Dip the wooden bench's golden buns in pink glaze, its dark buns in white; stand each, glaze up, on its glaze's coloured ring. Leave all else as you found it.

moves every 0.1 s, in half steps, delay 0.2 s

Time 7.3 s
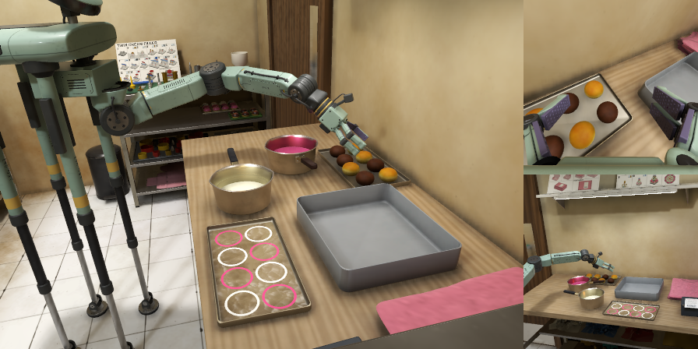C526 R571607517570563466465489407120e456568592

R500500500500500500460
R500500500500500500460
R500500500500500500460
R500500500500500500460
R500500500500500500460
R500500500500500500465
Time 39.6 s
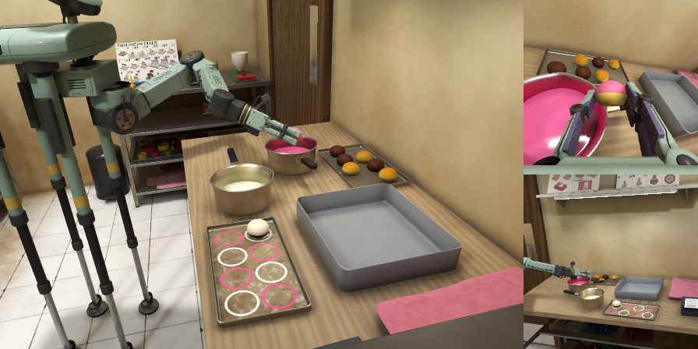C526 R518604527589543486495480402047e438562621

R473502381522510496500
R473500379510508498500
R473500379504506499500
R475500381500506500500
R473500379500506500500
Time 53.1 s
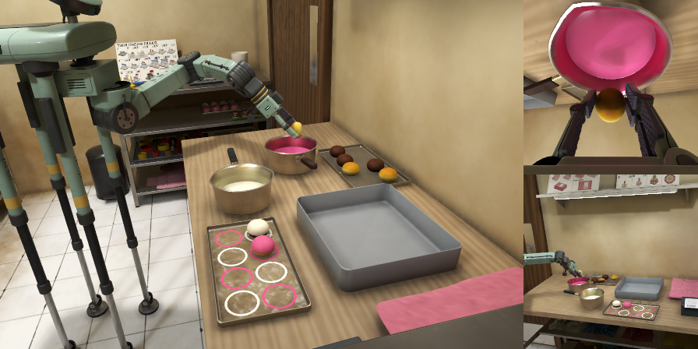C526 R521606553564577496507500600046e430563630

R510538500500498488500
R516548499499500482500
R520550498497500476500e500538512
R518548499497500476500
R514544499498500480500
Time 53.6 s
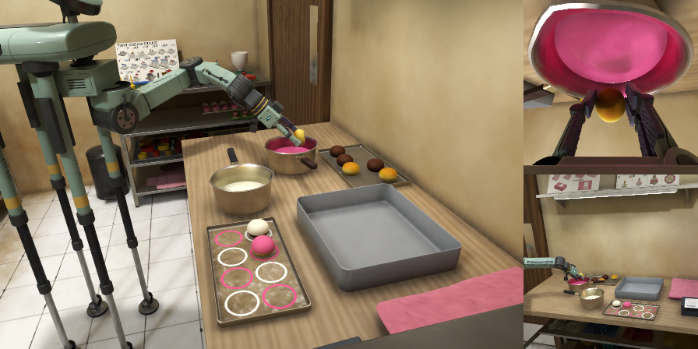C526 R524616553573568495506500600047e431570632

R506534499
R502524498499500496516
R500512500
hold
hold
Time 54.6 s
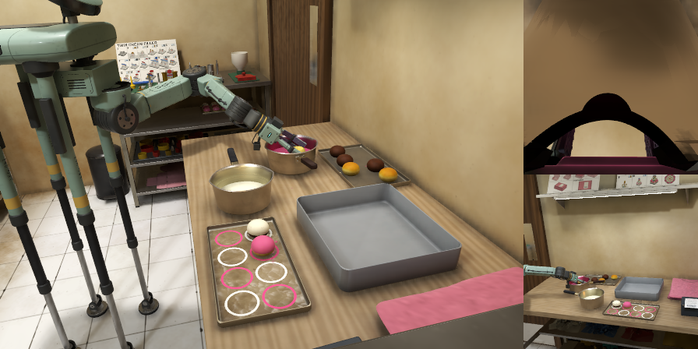C526 R526624553579560495506501600063e431578633

R486502501
Re498492500
R500500500
hold
hold
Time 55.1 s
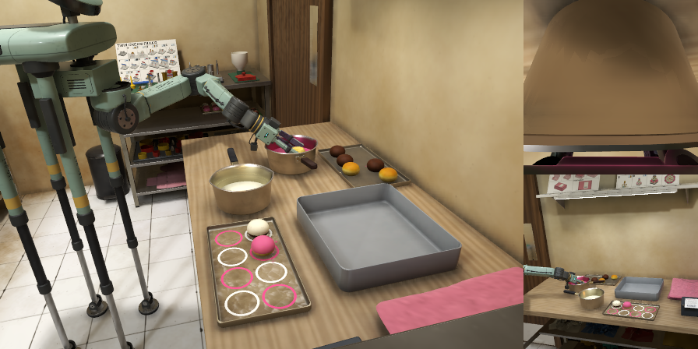C526 R523624553580560495506500600053e430577634

hold
hold
hold
hold
hold
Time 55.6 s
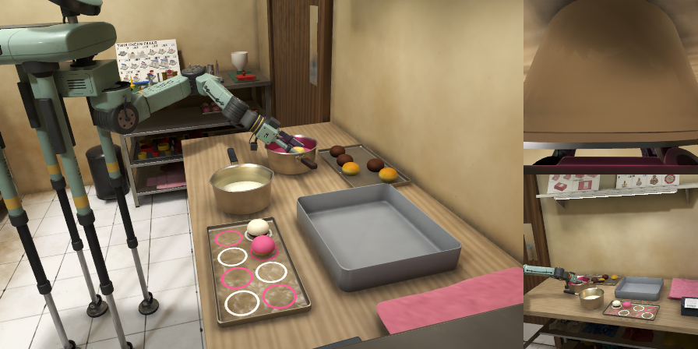C526 R523624553580560495506501600047e430577634

hold
hold
hold
R500492500
R500482500
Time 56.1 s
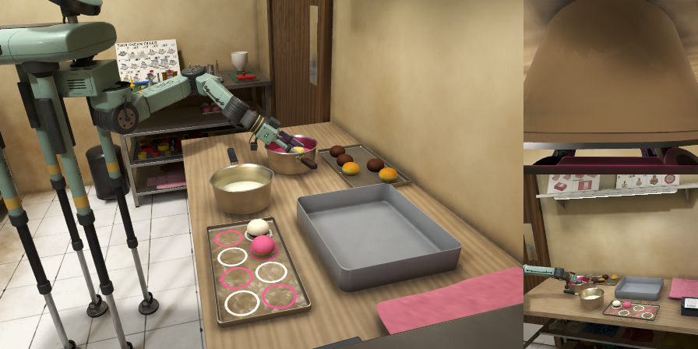C526 R523624553580560495506501600047e430577634

R500468500
R500454500
R500442500e491460498
R500440500
R500448500502502500500
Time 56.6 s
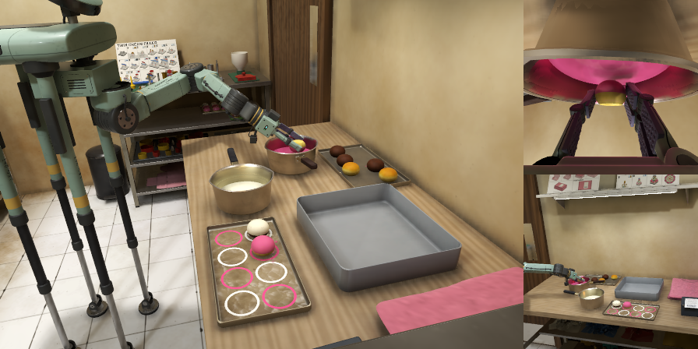C526 R523614553579560495506501600047e429571634

R500462500506504501500
R502476500513514502500
R500490498523526502500
R500498500535540499500
R500500500547552499500e485488507
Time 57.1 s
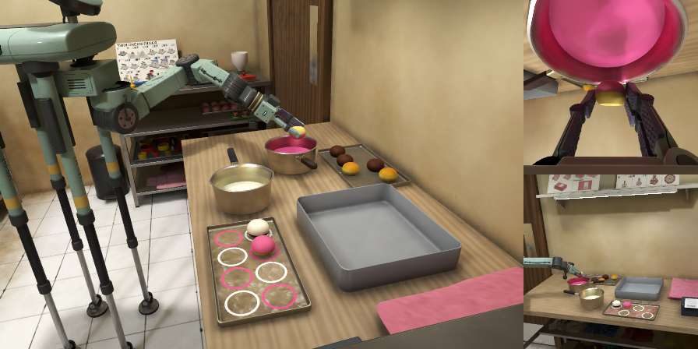C526 R523605553578562492517491598047e427565634

R500500500557562497500
R500500498562570494500e485484505
R498500500564572492500e489502508
R498500500565572488500e491506508
R500500500564570484500e496514509
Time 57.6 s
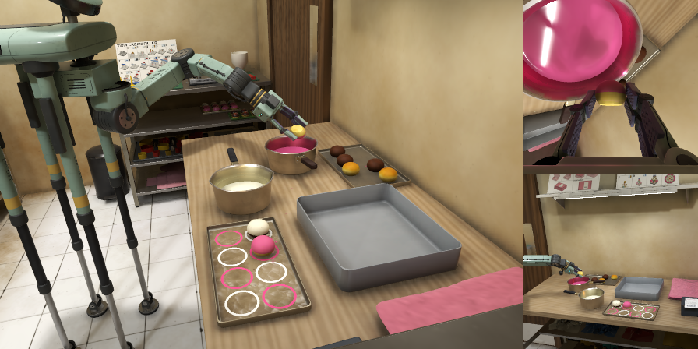C526 R523605552573566481563446556047e423561635

R502500498563568480500
R500500500561562476500
R500500500560558474500e493506507
R500500500561554470500
R499500496559548468500e494494501
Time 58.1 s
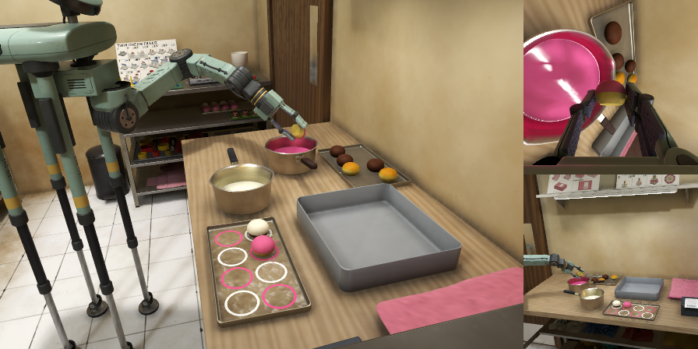C526 R523605552573564475556424468047e421562637

R493498485563544466500e502502500
R486498468562540464500e511498492
R475500444566538461500e527504483
R465498425566532461500e545504469
R458498408562528464500e562508451
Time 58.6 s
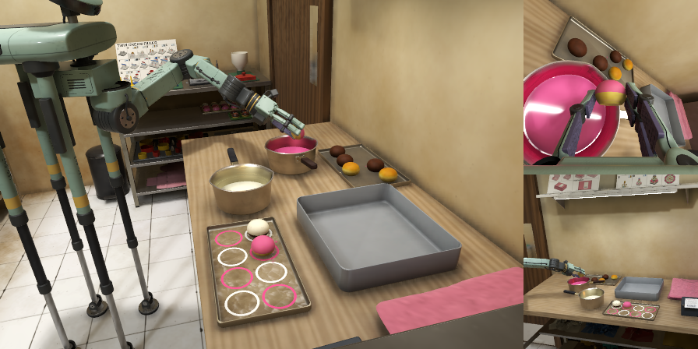C526 R520605545582553479514445417047e423562635

R454498399559522466500e577510432
R451500393550518472500e580504417
R451498393539514478500e577508412
R451498395526510487500e572518409
R449500394515510493500e563512404
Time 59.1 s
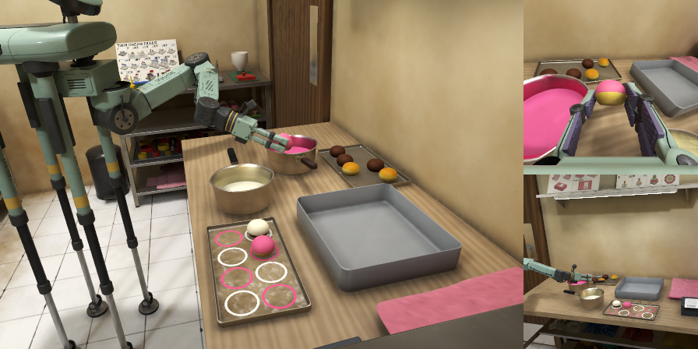C526 R506604516592536483484495401047e442564617

R449500392506510497500e552502400
R449500392502508498500
R449502392500508500500
R451502393500508500500
R449500392500510500500
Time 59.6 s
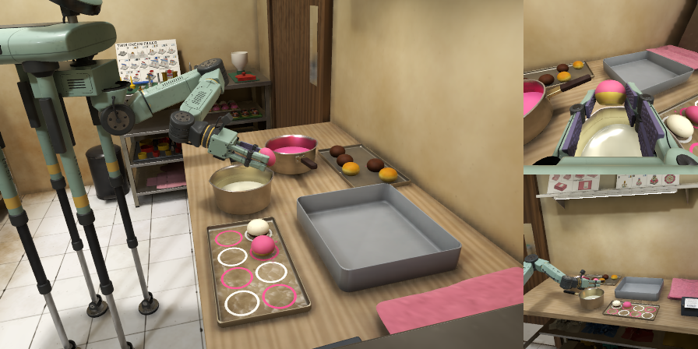C526 R492604486591534477476500403047e456565590

R449500396500510500500
R449504396498508502500e509506397
R452512397498508502500e500506394
R458532410500508500500e496514405
R466554427e495516420
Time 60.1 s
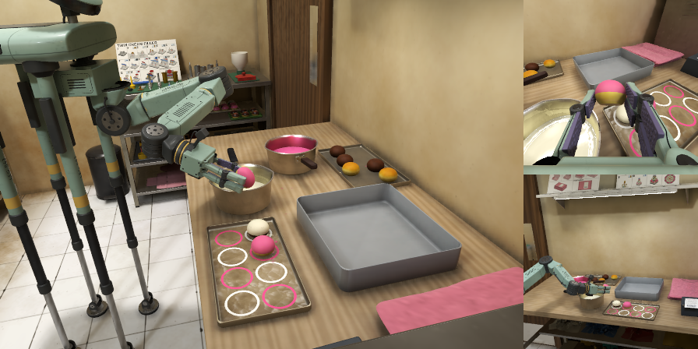C526 R480606460589535471469500405047e460567560

R476554450500506500500e495520442
R484542469e497518466
R493522487
hold
hold
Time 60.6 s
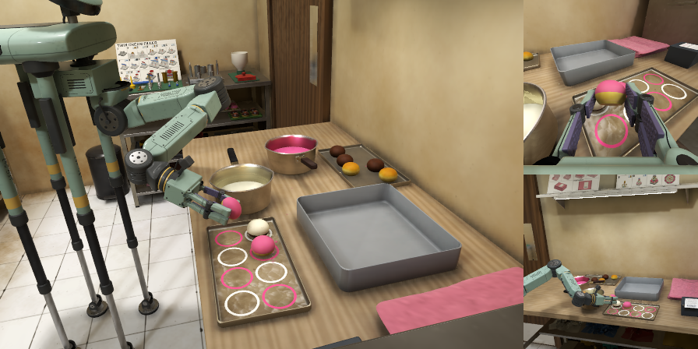C526 R474617448588534468466500406047e458572546

hold
hold
R502516500500502500500
R504530499500506502500
R508538498500510502500
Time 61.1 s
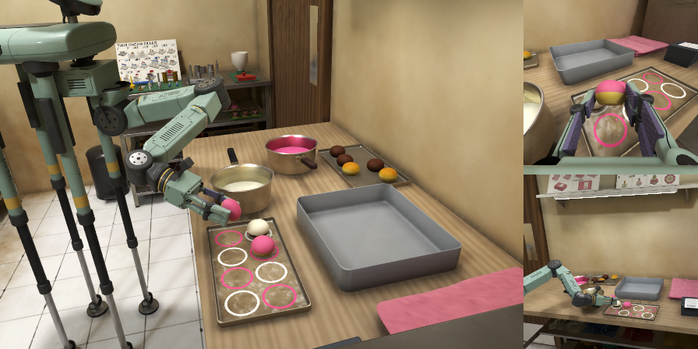C526 R474618448588535467465500406047e459572546

R507540497500512502500
R507538497501510504500
R506536497501508504500
R504526499
R500518500500502500500
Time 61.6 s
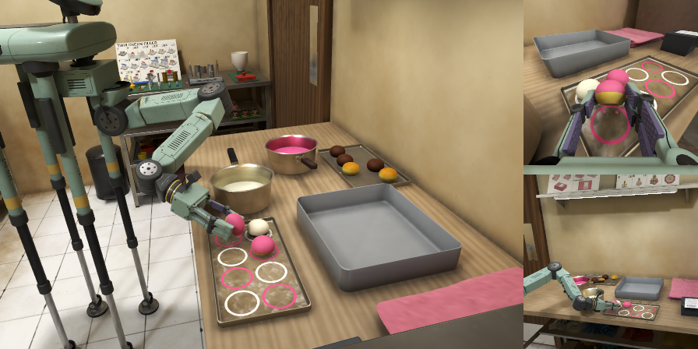C526 R476628447584537460457500410047e460577550

R500508500500502500500
hold
hold
hold
R500500500500500500514
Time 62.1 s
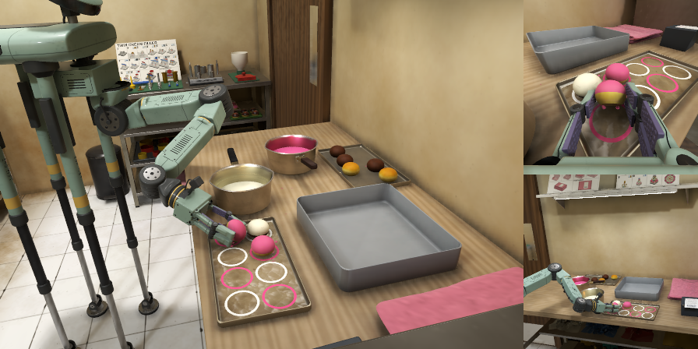C526 R476631447583537459456500410047e461578550

hold
hold
hold
hold
hold
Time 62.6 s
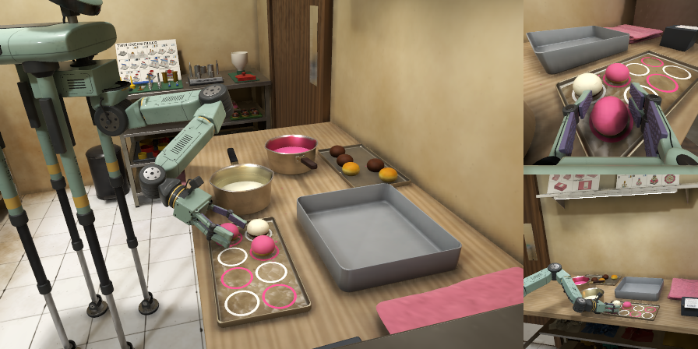C526 R476631447583537459456500410061e461578550

hold
hold
R500480500
R500454500
R500418500e492450510
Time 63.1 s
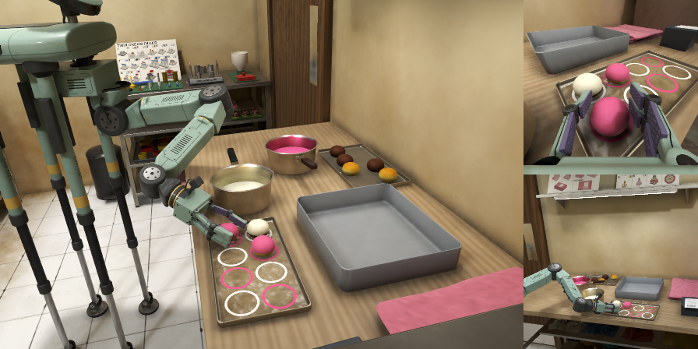C526 R476629447583537459456500410061e460578550

R500394500
R503394506500498500500
R511414514500494502506
R528450529501490504500
R544482549501484504500
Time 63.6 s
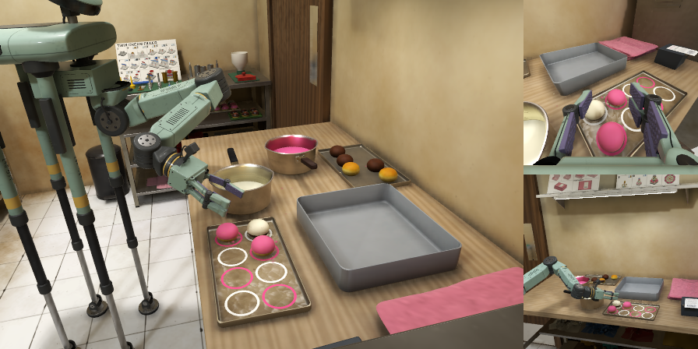C526 R477605449584538461458500409061e458564555

R562498569499476506500
R573500584500470508500e501496547
R581500594500464510500e499494547
R584500598498462511500e498498545
R584502600498460513500
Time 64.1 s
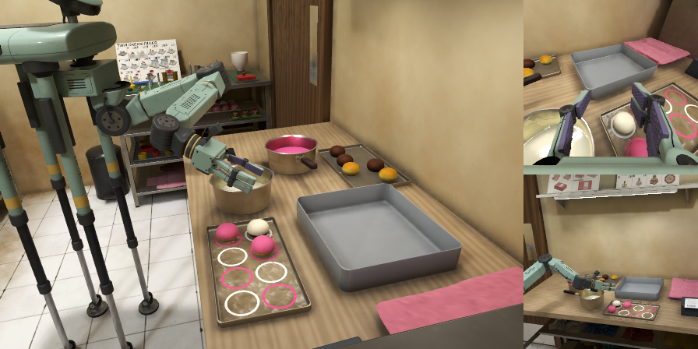C526 R494602468588544481480498402067e458563567

R584502600498460513500
R582500598496462511500
R582500596496462509500
R584500600496460509500e497504527
R582502598496460511500e498504519
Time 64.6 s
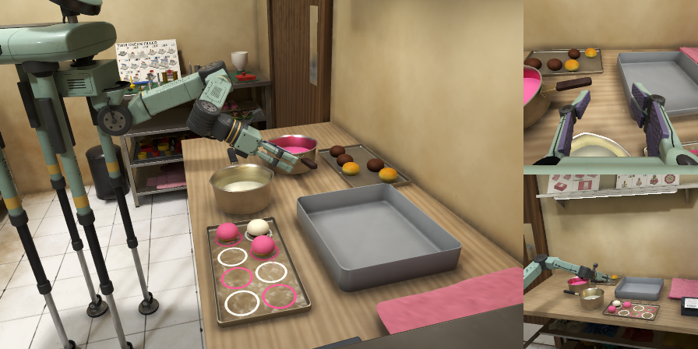C526 R517603494584553511516494402067e458565578

R582500598494460509500e500508512
R582500596494462509500e502510508
R579502595493462507500e502510502
R579502595493462507500
R581504594491464506500
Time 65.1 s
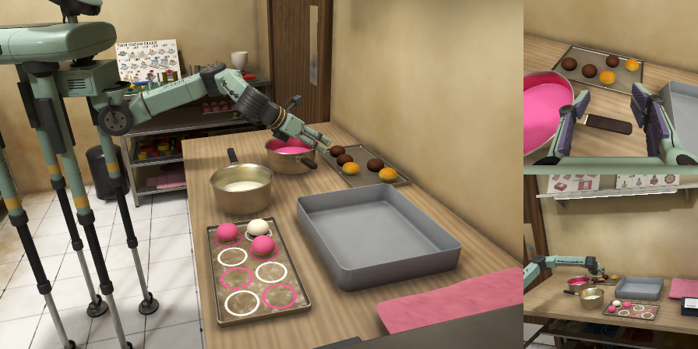C526 R540603521569562536552492415067e458567581

R579512591491466506500
R568534581493470503500
R557554564496476503500
R539554543498484500500
R523542524498492498500
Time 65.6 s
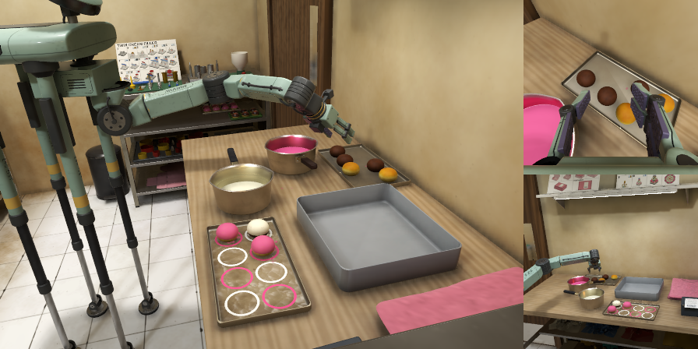C526 R560612546550570551577491437067e461574574

R510520508500498498500
R504506501
hold
hold
hold
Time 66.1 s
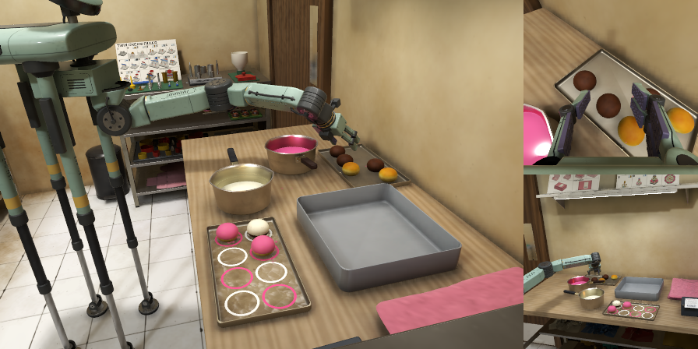C526 R562616548549570552578490439067e462578573

hold
hold
R502516502
R503532504e502510502
R505542507e501512504
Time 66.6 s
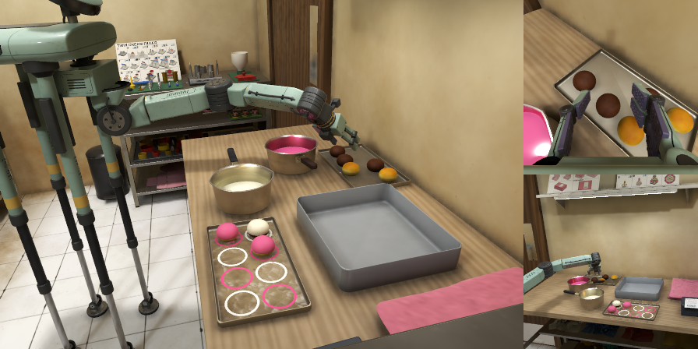C526 R563618548550570552578490438067e462579573

R508542511
R508542511
R505538507
R503528504
R500520502
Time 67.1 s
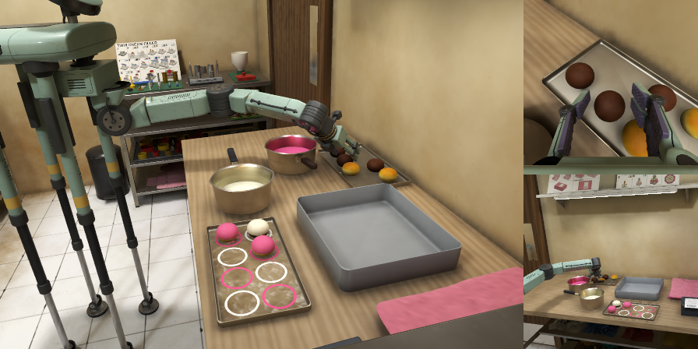C526 R564628550550569552578490438067e462583573

R500510500
hold
hold
R500500500500500500479
hold
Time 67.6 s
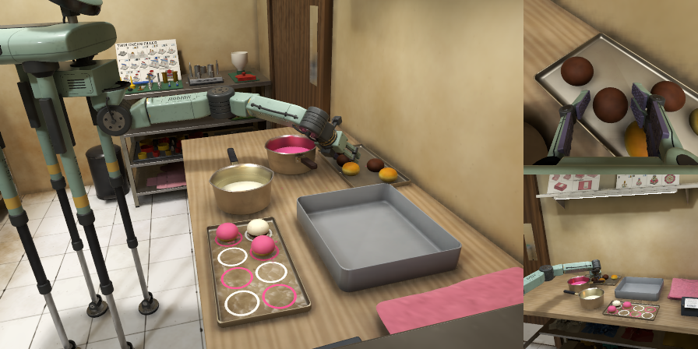C526 R564631550550569552578490438067e462585573

hold
hold
hold
hold
hold
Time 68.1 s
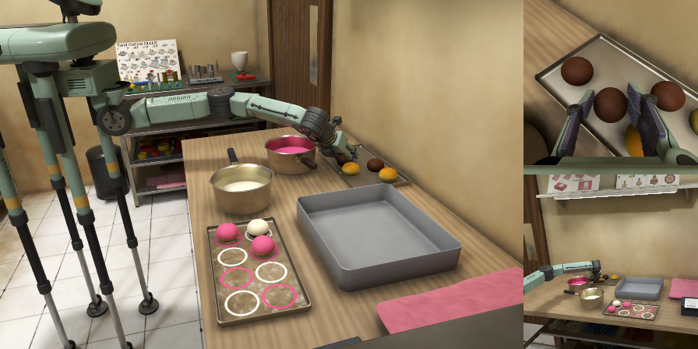C526 R564631550550569552578490438051e462585573

hold
hold
hold
hold
hold
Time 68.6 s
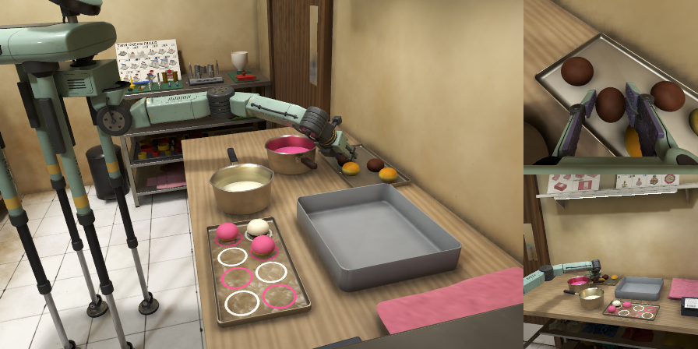C526 R564630550550569552578490438047e462585574

hold
hold
R500482500
R500458500498500500500
R493420495494502499500
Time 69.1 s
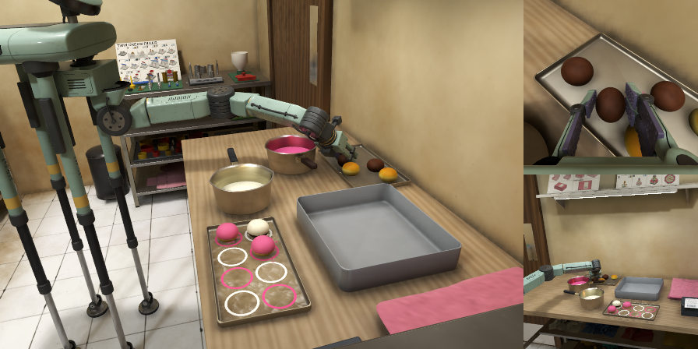C526 R564628550550570552578490438047e462584574

R486396489489506498500
R472386479481510498500e484436544
R459402469469514500500
R445436460460518504500
R436472453453520509500
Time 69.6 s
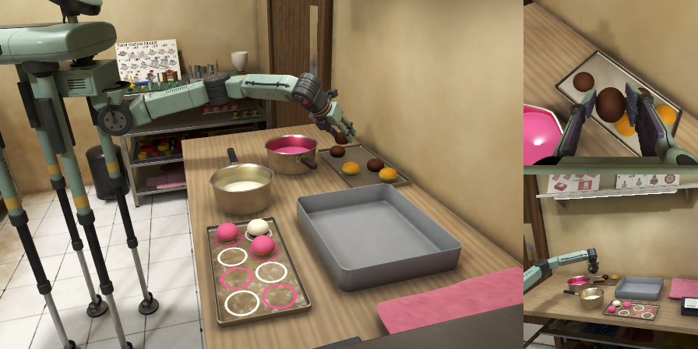C526 R557602545554577533572477435047e459571583

R431494450452516517500
R429500448456512523500
R427502447460504526500e495520525
R427502451466496527500
R427502449470486526500
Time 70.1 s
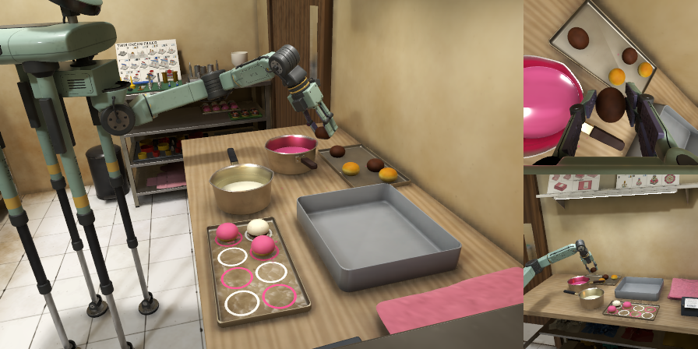C526 R540600533544590497570464438047e456575598

R429504450476476525500
R429504450477466521500
R427502449477456517500e502512500
R430502452476446515500e499510504
R429502450472436512500e500510502
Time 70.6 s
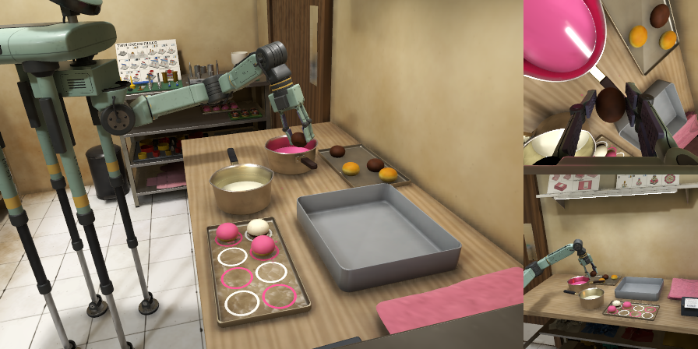C526 R518600518529594483591467473047e456579598

R431502450469428506500e499516506
R431502450466420503500e501518504
R432500452462414501500e502514500
R434500454457412498500e504512491
R434502454456412494500e508510480
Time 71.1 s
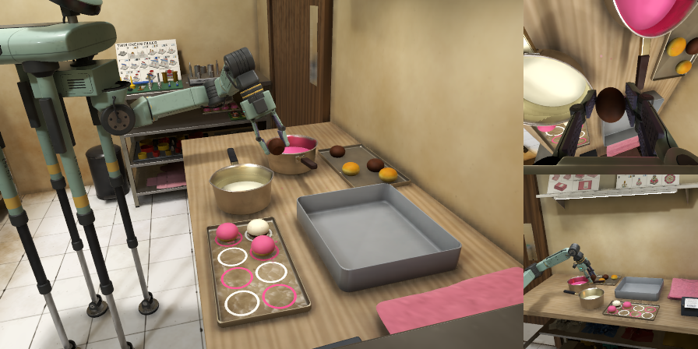C526 R499600505541589479582474550047e456583599

R434506454456414494500e512500467
R441516456460426493500e510480466
R453526468468444492500e506478470
R467526478478462494500e504478479
R481520485487478498500e500470488
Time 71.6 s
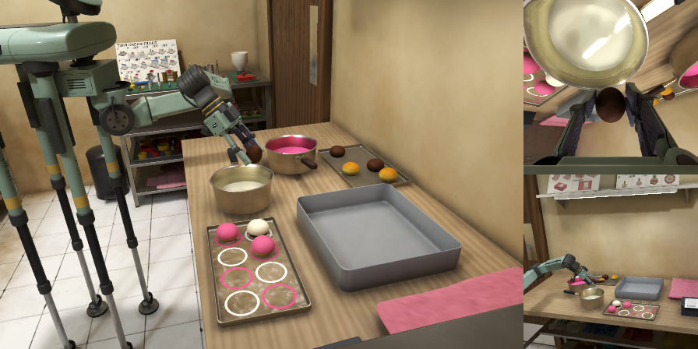C526 R484604495561578483531496595047e458581592

R491510494494490499500e497476496
hold
hold
hold
hold
